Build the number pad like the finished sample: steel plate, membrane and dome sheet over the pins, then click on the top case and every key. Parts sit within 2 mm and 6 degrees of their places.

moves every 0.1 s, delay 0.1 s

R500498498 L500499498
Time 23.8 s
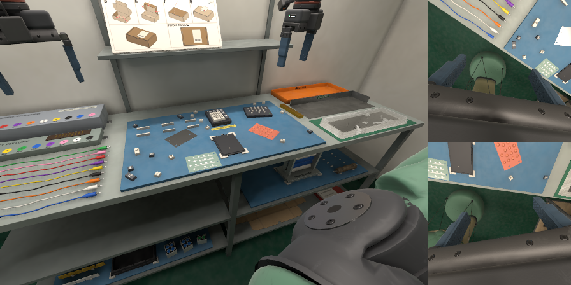C537 R559537391500600500577500563110e653492306 L411537341500600500577500563110e338503240

B495500500
B482500500
R501498497 L501497497 B466500500
B456500500
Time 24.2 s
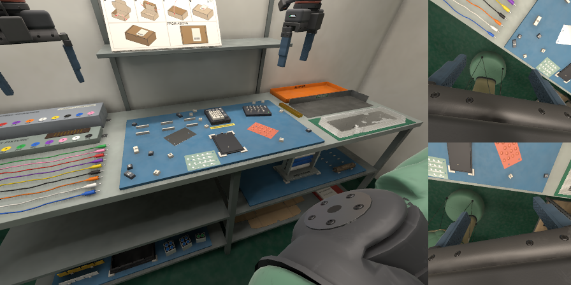C537 R559537391500600499577500563110e654492305 L411538340500600499577500563110e339503238

B456500500
B467500500
hold
hold
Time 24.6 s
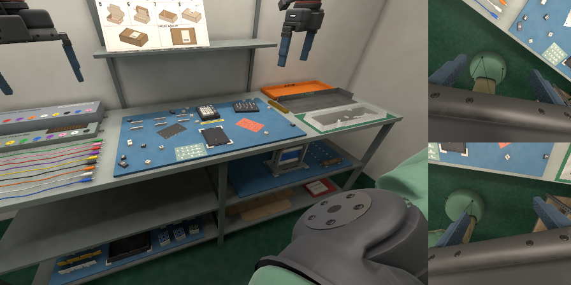C537 R558536391499600501577500563110e650492309 L411536341499600500577500563110e335503243

hold
hold
hold
L505493492
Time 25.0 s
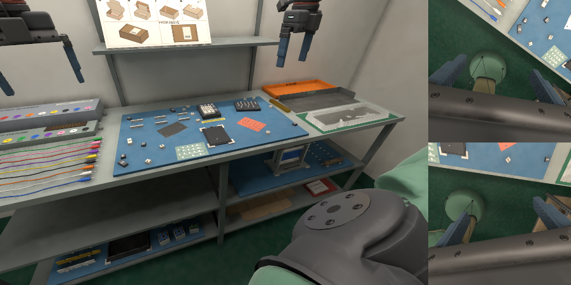C537 R559538391500600499577500563110e653492306 L411538340500600499577500563110e338504239

hold
hold
hold
hold
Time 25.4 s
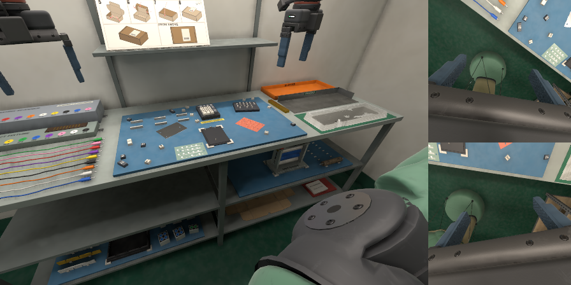C537 R558537391500600500577500563110e652492307 L411538341500600500577500563110e337503240

hold
Re501509510
Re506524520
Re509536527
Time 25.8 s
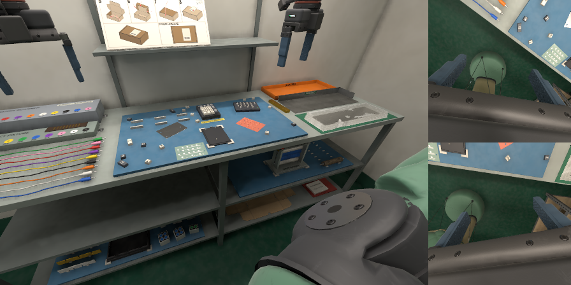C537 R559537391500600500577500563110e653493307 L411537340500600500577500563110e338503240

Re508540530 L500500500
Re506540530
Re504539529
Re502540530
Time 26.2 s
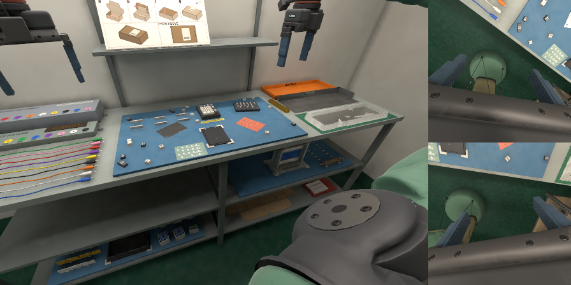C537 R559537391500600500577500563110e657508316 L411538341500600500577500563110e338504240

R500499498e500540529
Re498539529
Re496538528
Re495536527
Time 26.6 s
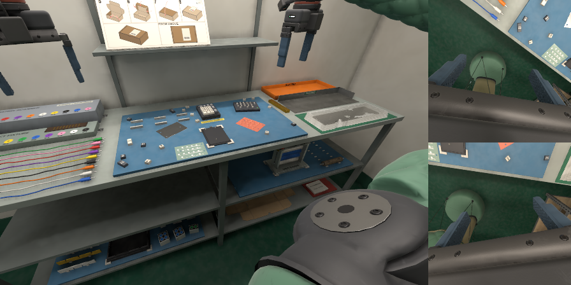C537 R559537391500600500577500563110e658523325 L411538341500600500577500563110e337503240

Re494534525
Re493527522
hold
Re495508510
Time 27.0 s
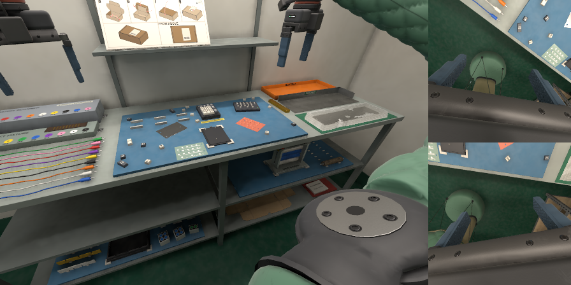C537 R559537391500600500577500563110e657536333 L411538340500600500577500563110e337503239

hold
R500498498
hold
hold
R489504501500495500483e493500511 L500485499
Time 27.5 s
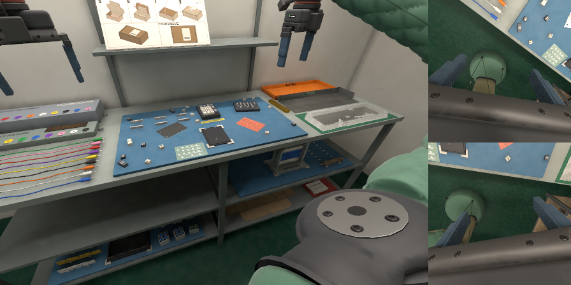C537 R559537391500600500577500563110e657537334 L411538340500600500577500563110e338503240

R479510504500491500500e489497516 L500471499
R474513506500488500500e486499521 L500468498501500500500
R475512505501489500500e483513528 L499476498
R475511504501489500500e480531536 L499479498
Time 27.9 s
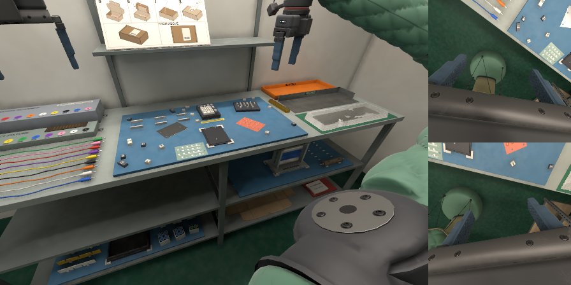C537 R552541393500600500570500571093e654535338 L411529341500600500577500563110e339500239

R477511504500490500500e478533536 L500481498
R484508504500492500500e484523525 L500486498
R489506502500494500500e491508513 L500489498
R490504500500495501500e496491503 L500490498
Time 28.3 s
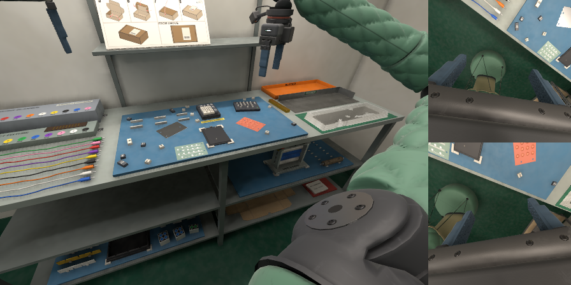C537 R543545395501600500560500580093e647544349 L411522340500600500577500563110e341496239

R490504499500495501500 L500490498
R490504500500495500500 L500490498
R490505501500495500500e499467493 L500490498
R490504502500496500500e498466493 L500490498
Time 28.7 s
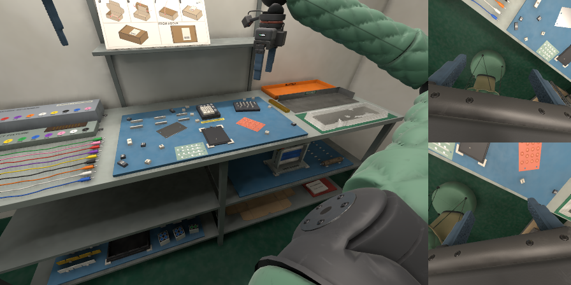C537 R538548396500600500554500584093e646539350 L411519340500600500577500563110e342495239

R487505502501495500500e496465494 L500490498
R479511504501491500500e488450495 L500489498e507490501
R470516506500486500500e480435495 L500487499e510482498
R465518507500484501500e472439502 L500488498e510483498
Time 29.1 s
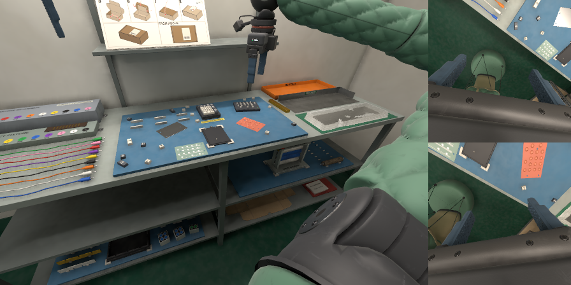C537 R534550397500600500548500588093e644524347 L411516340500600500577500563110e343493238

R464520507500484501500 Le506493502
R463522509500483501500
R461524510500482501500
R459525510501481501500
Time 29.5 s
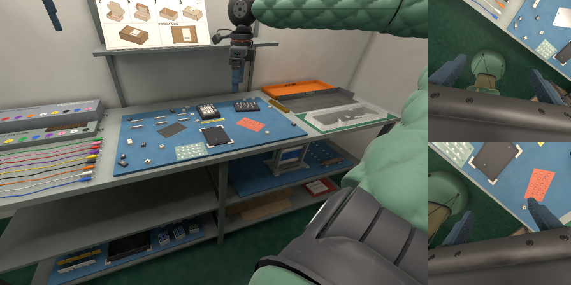C537 R520559401501600500528500596093e633505350 L411512340500600500577500563110e346488237

R457527509501481501500
R455528509501480500500
R454530510500480500500
R455530511500480501500
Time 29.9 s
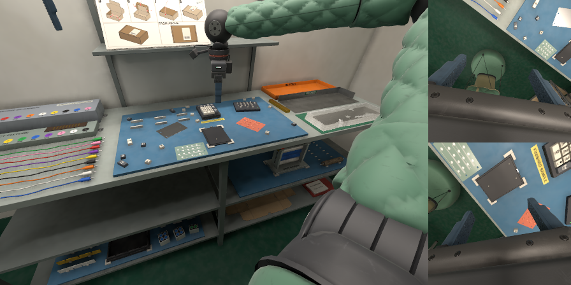C537 R501572406501600500498500600093e617497359 L411512340500600500577500563110e346488236

R455532511500479501500
R455532511500479501500
R455532510500479501500
R455530510501480501500
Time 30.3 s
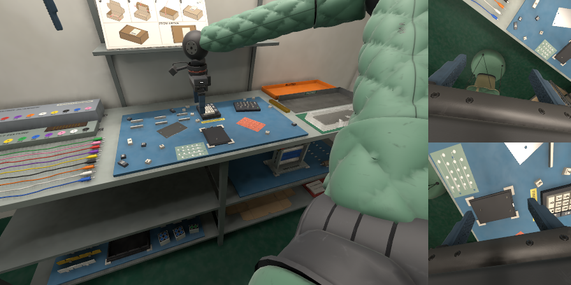C537 R483585411501600499469501595093e597494370 L412512340500600500577500563110e346487236

R455529510501480501500
R456527510501480501500
R459527510500481501500
R464525509500484500500
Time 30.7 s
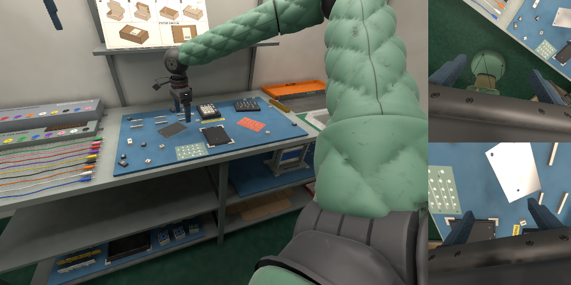C537 R465598416500600500444500583093e577496379 L412512340500600500577500563110e346487236

R473525507501488500500
R481522505501491501500
R491513502
hold
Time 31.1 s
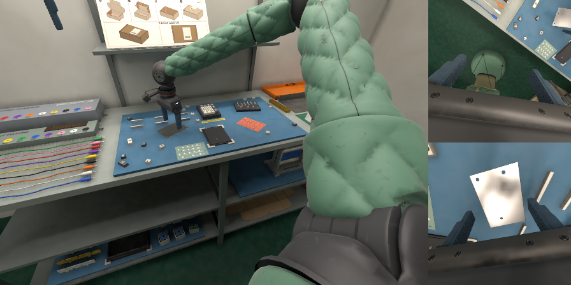C537 R453608418501600500430501572093e563500384 L412513340500600500577500563110e347487236

hold
hold
hold
hold
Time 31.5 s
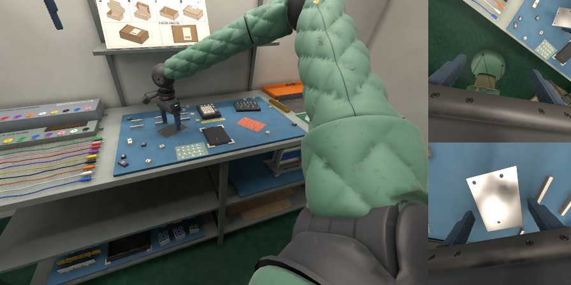C537 R452610419500600500428500570093e562501385 L412512340500600500577500563110e346487236

R500498498 L499498498
R500496498
L500498497
hold
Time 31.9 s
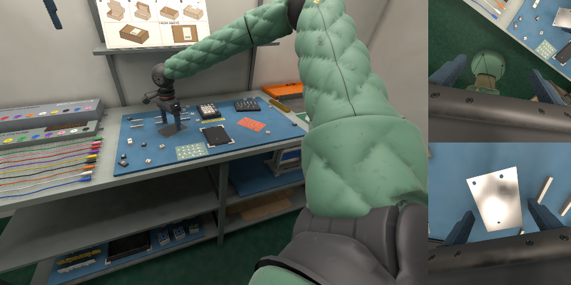C537 R452610419500600500428500570093e562501384 L412512340500600500577500563110e347487236

hold
hold
R501503499
R502507499
R502509499
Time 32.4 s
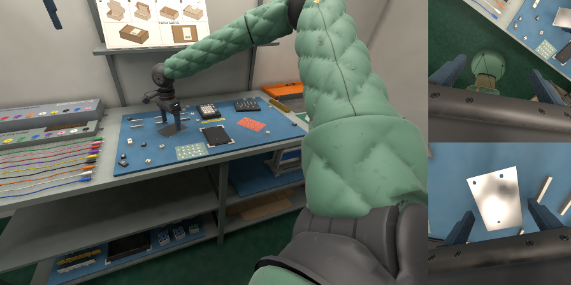C537 R452610419500600500428500570093e562501385 L412512340500600500577500563110e346487236

R502506499
R501505498
R501504498
R500504498
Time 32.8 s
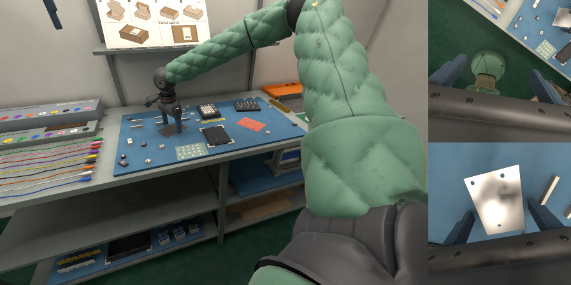C537 R453614419500600500428500570093e562503385 L412512340500600500577500563110e346487236

R500503499
hold
R500502499
hold
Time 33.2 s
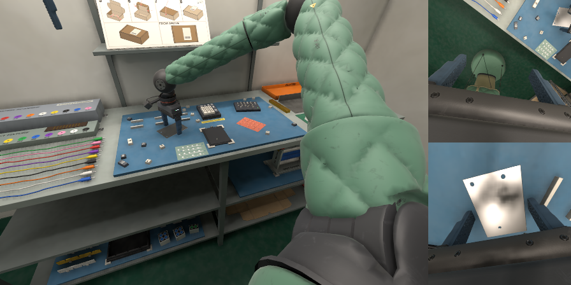C537 R453615419500600500428500570093e562503386 L412512340500600500577500563110e346487236

hold
R500501499500500500490
R501501498
R503501496500498500500
R505501495500497500500
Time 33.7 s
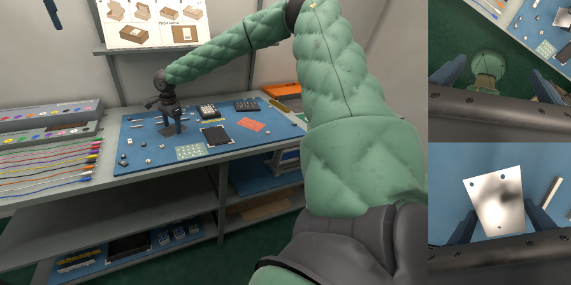C537 R453615419500600500428500570083e562503386 L412512340500600500577500563110e346487236

R505501495500504500500 L500498498
R504501496500514500500
R503501496500520500500
R501501496500521500500
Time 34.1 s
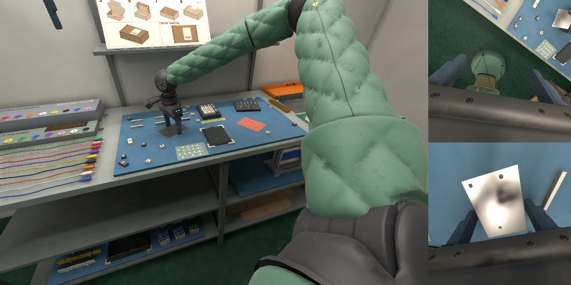C537 R454615418500600500435500576083e563502385 L412512340500600500577500563110e346487236

R500501497500522500500
R500501498500521500497
R501501498500520500509
R501501498500517500500
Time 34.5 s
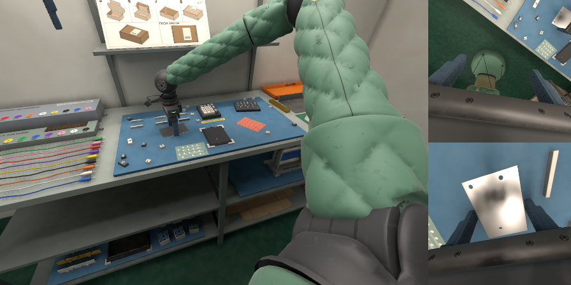C537 R454615418500600500460500592082e561500384 L412512340500600500577500563110e346487236

R501501498500514500500
R501500498500510500509
hold
hold
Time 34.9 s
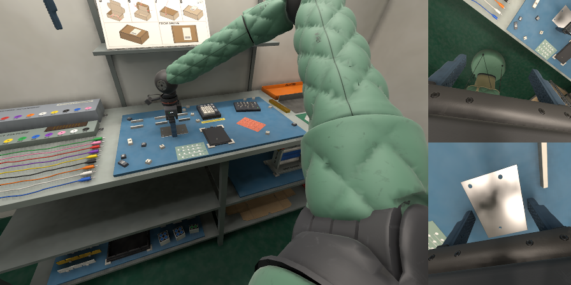C537 R454615417500600500476500597092e560498383 L412512340500600500577500563110e346487236

R500495498
R502490498500501500461
R512487501
R524488504
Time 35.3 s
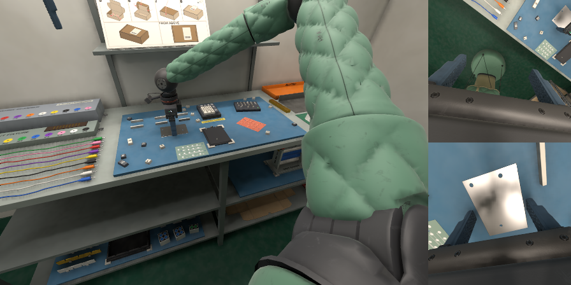C537 R455613417500600500477500597077e561497383 L412512340500600500577500563110e347487236

R534491507
R537494507e525505497
R532498506
R522499504
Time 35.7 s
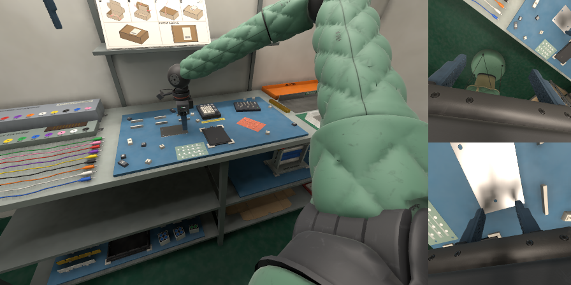C537 R466611420500600500478500597053e573497380 L412512340500600500577500563110e346487236

R510500501
R503499500
hold
hold
